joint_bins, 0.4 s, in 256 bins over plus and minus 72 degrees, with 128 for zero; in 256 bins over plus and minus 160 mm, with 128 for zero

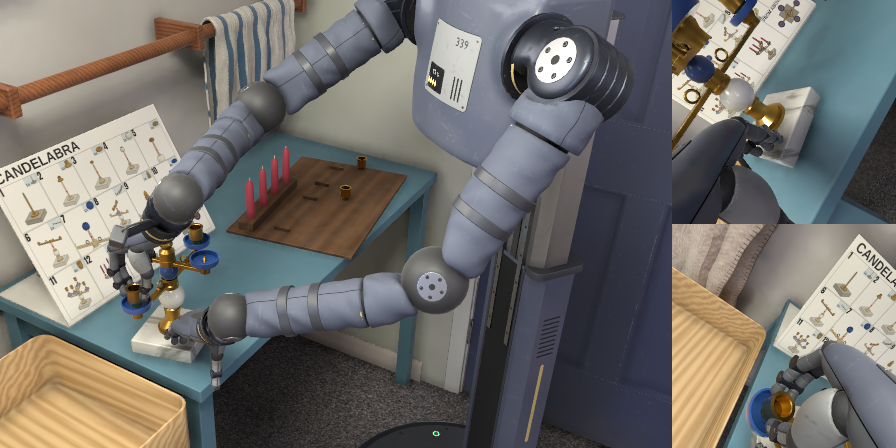R joints 56 9 -71 65 20 -98 108, 619 -105 183, 1 1 -100, 53 -85 -1, 19, tips 14 29 124, 24 64 125, 6 62 125, -10 43 56, -22 42 51. L joints 31 1 -43 51 65 -47 -74, 526 -67 37, 12 -14 -98, -13 98 -16, 96, tips 15 12 123, 21 -106 124, 4 -107 125, -13 -107 122, -28 -104 102. Torso joints 848. Base. Camera 735 935 882, -36 -79 -49, -91 40 3

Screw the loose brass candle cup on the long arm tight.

139 101 137 71 138 119 165 10 128 128 128 128 128 128 128 128 128 128 128 128 128 128 128 128 128 128 129 128 128 128 255 128 128 128 128 128 128 128 128 128 128 128 128 128 128 128 127 128 128 128
